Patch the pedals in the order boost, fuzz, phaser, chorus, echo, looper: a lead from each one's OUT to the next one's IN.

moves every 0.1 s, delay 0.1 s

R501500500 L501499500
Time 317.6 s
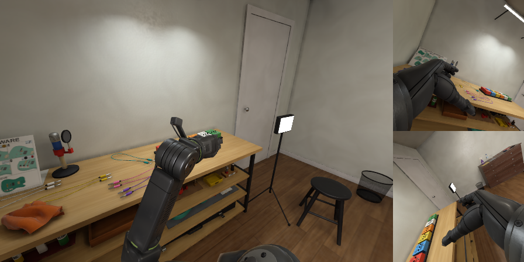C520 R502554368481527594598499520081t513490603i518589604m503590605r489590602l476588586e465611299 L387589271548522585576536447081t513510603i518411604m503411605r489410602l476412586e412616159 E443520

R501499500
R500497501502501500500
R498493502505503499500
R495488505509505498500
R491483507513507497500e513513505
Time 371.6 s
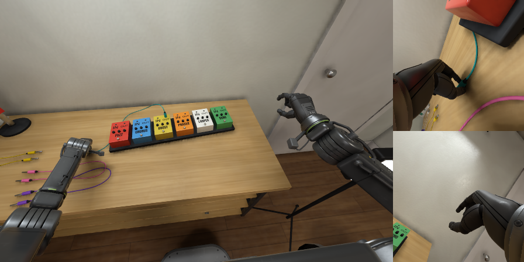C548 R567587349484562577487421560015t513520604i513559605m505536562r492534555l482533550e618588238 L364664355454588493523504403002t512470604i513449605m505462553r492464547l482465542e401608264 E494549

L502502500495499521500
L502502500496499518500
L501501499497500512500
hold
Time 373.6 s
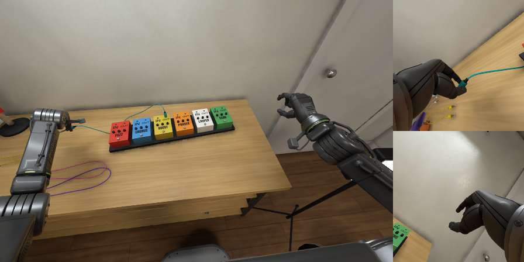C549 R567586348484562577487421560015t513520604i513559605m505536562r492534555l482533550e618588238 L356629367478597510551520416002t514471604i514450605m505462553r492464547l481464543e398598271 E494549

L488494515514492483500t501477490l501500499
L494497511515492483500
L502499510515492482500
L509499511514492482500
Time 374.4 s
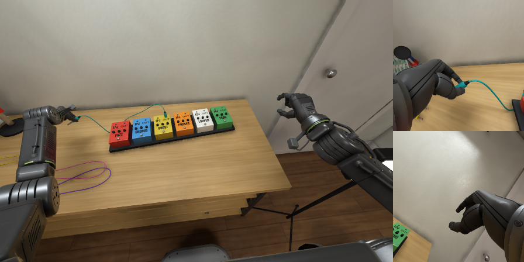C549 R567586348484562577487421560015t513520604i513559605m505536562r492534555l482533550e618588238 L360628378511592538572518433002t511470604i514450605m505462553r492464547l482465542e402596276 E494549

L526501518514492482500
L525501518514492482500
L526501516514492482500
L528502513514492483500
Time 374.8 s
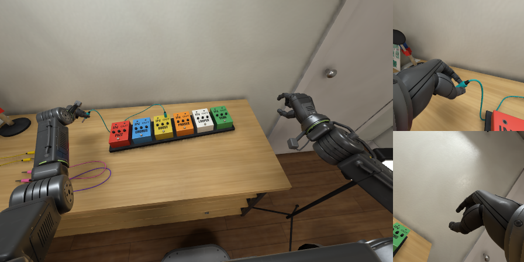C549 R567586348484562577487421560015t513520604i513559605m505536562r492534555l482533550e618588238 L369628384525581553581513442002t511471604i514450605m505462553r492464547l482465542e407599278 E494549

L532503509514492483500
L535504505514493483500
L538506501512494486500
L537508498508496489500
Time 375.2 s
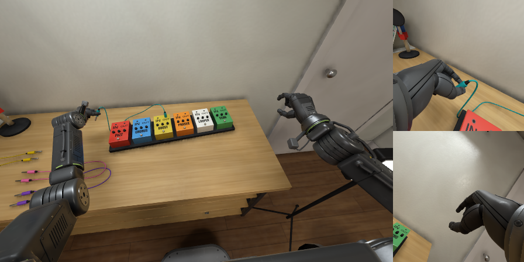C549 R567586348484562577487421560015t513520604i513559605m505536562r492534555l482533550e618588238 L382629388535564568588503452002t511471604i514450605m505462553r492464547l482465542e416606277 E494549

L530511497505497494500t507477490
L519511498
L510509499
L503506499
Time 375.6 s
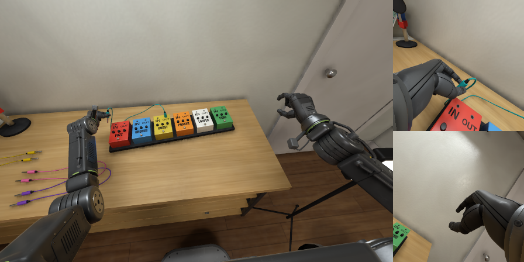C548 R567586348484562577487421560015t513520604i513559605m505536562r492534555l482533550e618588238 L389632388537559572589500454002t515471604i514450605m505462553r492464547l482465542e422611275 E494549

Lt503477490i504521490
hold
Lt500478490
hold
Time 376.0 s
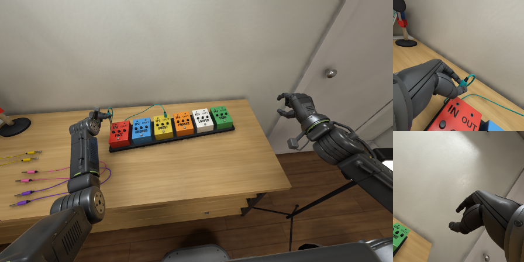C548 R567586348484562577487421560015t513520604i513559605m505536562r492534555l482533550e618588238 L390633388537559572589500454002t516470604i513450605m505462553r492464547l482465542e423611275 E494549

hold
hold
hold
hold
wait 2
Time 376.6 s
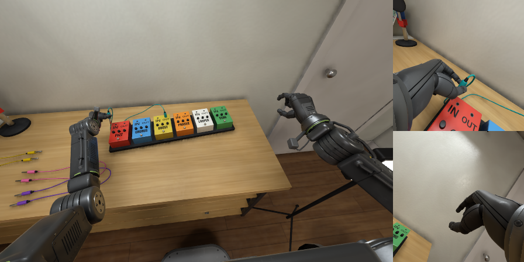C548 R567586348484562577487421560015t513520604i513559605m505536562r492534555l482533550e618588238 L390633388537559572589500454002t515470604i513450605m505462553r492464547l482465542e422611275 E494549

Lt499478491i504522490
hold
hold
hold
hold
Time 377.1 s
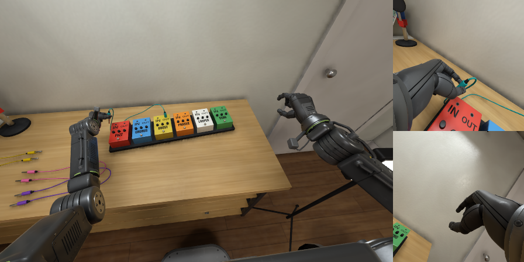C548 R567586348484562577487421560015t513520604i513559605m505536562r492534555l482533550e618588238 L390633388537559572589500454002t511470604i514450605m505462553r492464547l482465542e422611275 E494549

Lt506478491
hold
hold
Lt508478491
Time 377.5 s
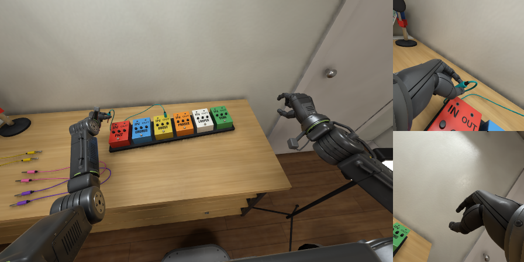C548 R567586348484562577487421560015t513520604i513559605m505536562r492534555l482533550e618588238 L390633388537559572589500454001t509470604i515451605m505462553r492464547l482465542e422611275 E494549

hold
hold
hold
hold
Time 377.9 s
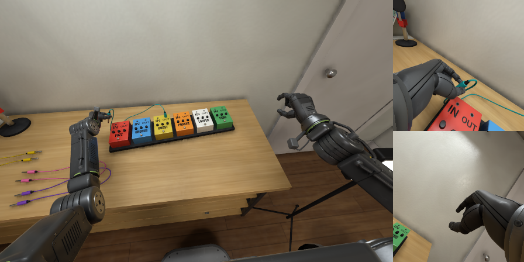C548 R567586348484562577487421560015t513520604i513559605m505536562r492534555l482533550e618588238 L390633388537559572589500454002t511470604i515450605m505462553r492464547l482465542e423611275 E494549

hold
hold
hold
hold
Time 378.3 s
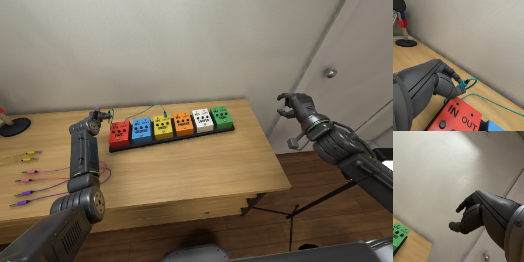C548 R567586348484562577487421560015t513520604i513559605m505536562r492534555l482533550e618588238 L390633388537559572589500454002t512471604i515450605m505462553r492464547l482465542e423611275 E494549

Lt506477490
hold
hold
hold
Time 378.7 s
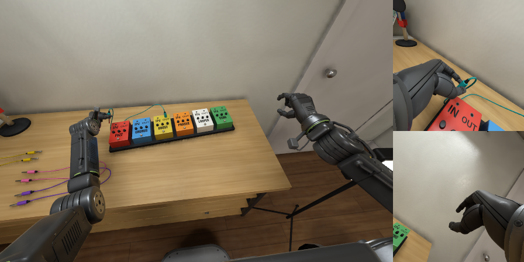C548 R567586348484562577487421560015t513520604i513559605m505536562r492534555l482533550e618588238 L390633388537559572589500454002t513471604i514450605m505462553r492464547l482465542e423611275 E494549

hold
hold
hold
hold
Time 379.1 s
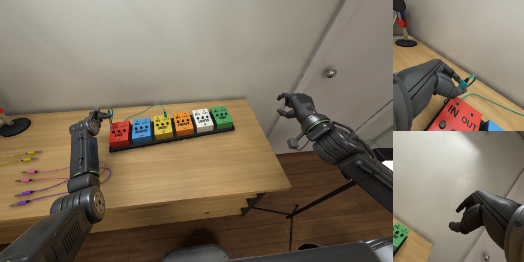C548 R567586348484562577487421560015t513520604i513559605m505536562r492534555l482533550e618588238 L390633388537559572589500454002t515471604i514450605m505462553r492464547l482465542e423611275 E494549

hold
hold
L501500499
L506501502500500501500t502480492i503519492e497498500
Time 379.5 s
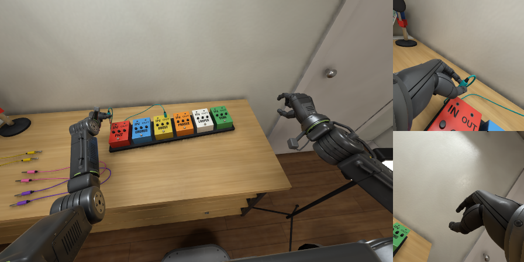C548 R567586348484562577487421560015t513520604i513559605m505536562r492534555l482533550e618588238 L390633388537559572589500454002t515471604i514450605m505462553r492464547l482465542e423611275 E494549

L512503506501500503500t501483493i502516493e498497501
L515506508502500504500t501484494i503514494e501498503
L514509507502501505500t500486495i502514495e506499504
L509511503i502513495e506500503
